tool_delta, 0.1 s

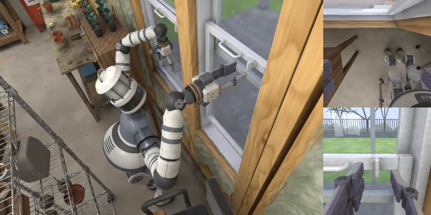R 167 542 566, 89 0 45, 45 0 -89, 40. L -102 870 1036, 0 100 0, 45 0 -89, 120. Camera 1997, -12 77 63, 99 15 0

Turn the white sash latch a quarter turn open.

R499499531500501500500 L500500500
